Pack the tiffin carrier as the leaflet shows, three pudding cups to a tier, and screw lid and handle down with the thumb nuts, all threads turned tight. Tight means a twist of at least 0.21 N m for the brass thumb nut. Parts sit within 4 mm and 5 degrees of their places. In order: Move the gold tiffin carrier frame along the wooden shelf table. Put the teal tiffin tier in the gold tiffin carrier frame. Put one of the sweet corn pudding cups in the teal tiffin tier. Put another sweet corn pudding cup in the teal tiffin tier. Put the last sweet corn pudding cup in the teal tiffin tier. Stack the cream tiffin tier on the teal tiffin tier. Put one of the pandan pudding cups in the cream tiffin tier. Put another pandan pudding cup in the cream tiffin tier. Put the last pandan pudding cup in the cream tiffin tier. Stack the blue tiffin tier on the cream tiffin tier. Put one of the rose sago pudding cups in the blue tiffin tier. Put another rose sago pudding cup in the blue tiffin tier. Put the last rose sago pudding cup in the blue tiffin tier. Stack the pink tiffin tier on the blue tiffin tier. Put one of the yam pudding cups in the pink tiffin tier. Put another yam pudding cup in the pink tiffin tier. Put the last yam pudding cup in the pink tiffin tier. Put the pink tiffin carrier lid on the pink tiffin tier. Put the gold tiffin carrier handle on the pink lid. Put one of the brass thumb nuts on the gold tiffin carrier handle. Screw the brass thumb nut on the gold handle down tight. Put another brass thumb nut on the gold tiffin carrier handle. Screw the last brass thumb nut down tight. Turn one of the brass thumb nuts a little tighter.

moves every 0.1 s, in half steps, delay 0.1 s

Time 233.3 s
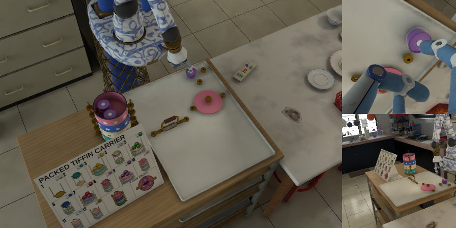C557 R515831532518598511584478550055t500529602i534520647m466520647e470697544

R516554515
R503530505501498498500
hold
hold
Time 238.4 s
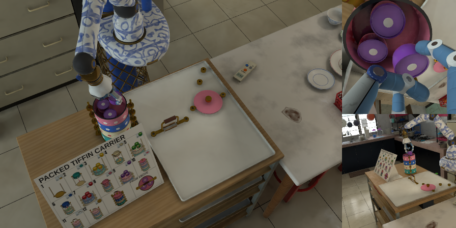C557 R441791458518597513580478555049t500529602i531516647m469516647e438703528

R505532504
R505542504
R503546503
R502540501
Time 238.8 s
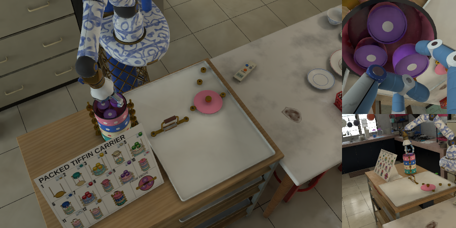C557 R442797459518597512580478555049t500529602i531516647m469516647e438704526

R500526500
R499512502
hold
R500500500
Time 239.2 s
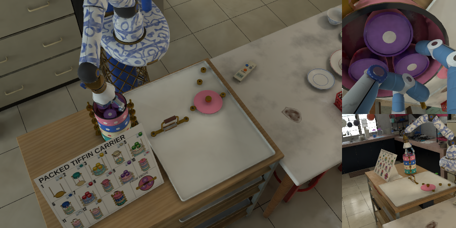C557 R442803459518597512580478555049t500529602i531516647m469516647e437706525

hold
Ri504502500m496502500
Ri507504500m493504500
Ri509505500m491505500
Ri509505499m491505499
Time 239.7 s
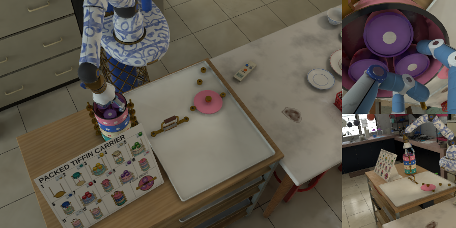C557 R442803459518598512580478555054t500529602i534518647m467518647e437706525

Ri507504500m492504500
Ri505503500m494503500
hold
hold
hold
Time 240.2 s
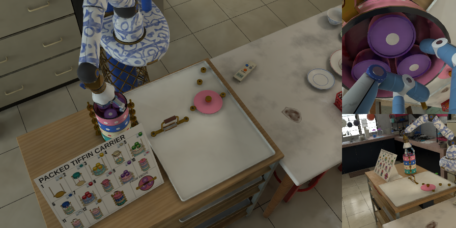C557 R441803459518597512580478555057t500529602i536519647m465519647e437706524

hold
R500476500
R503452497
R531440492i496498500m504498500
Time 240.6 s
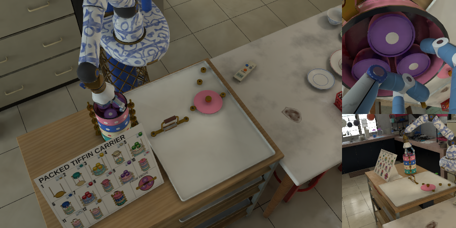C557 R441801459519597512580478555061t500529602i538520647m462521647e437705525

R567442490i495498500
R596472505499500502500m505498500
R612506524497500503500i498500500
R612528539496500505500
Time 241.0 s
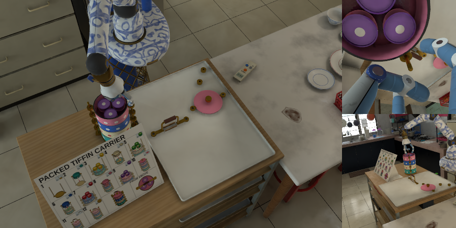C557 R458791459517598512581479555056t500529602i535519647m465519647e445702529

R608536546496500505500
R605540549496500505500
R604542551496500505500
R604544551496500505500
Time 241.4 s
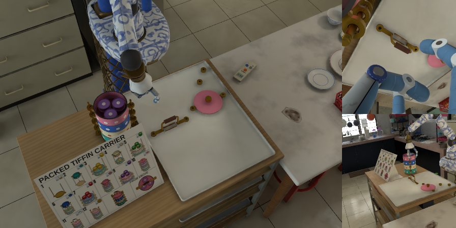C557 R481800469513599509582485556056t500529602i535519647m465519647e454699533

R605544549494500505500
R603544548494500507500
R600544550496500507500
R603546548496500505500
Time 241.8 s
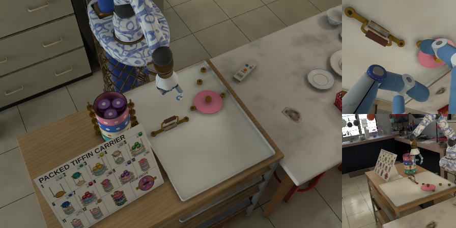C557 R504810480507600505582491556056t500529602i535519647m465519647e465701533

R605546549494500505500
R603546548494500505500e574524503
R601550548494502505500
R592560543494502505500
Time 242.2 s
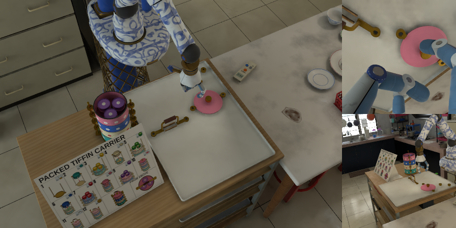C557 R527820490503600502583496556056t500529602i535519647m465519647e481707533

R577566535496500505500
R546562520
R517550507
R502526501499500498500
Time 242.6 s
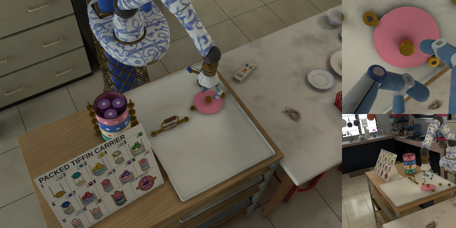C557 R540834497499600500583501556056t500529602i535520647m465519647e492715531

hold
hold
R498500499
R498502499
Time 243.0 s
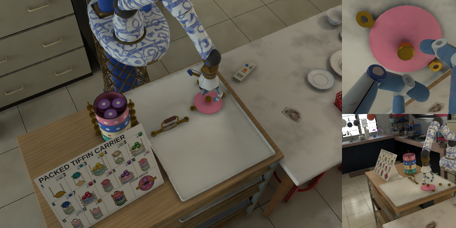C557 R540836497500600500583500556056t500529602i535519647m465519647e493716531

R498516501
R498530501
R498536499
R501534498
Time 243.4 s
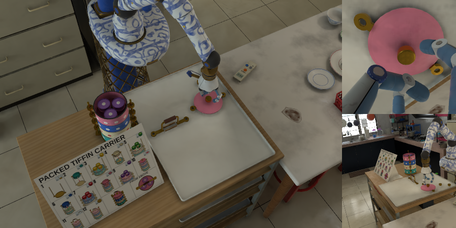C557 R540841497500600500583500556056t500529602i535519647m465519647e494718529

R500520500
hold
hold
hold
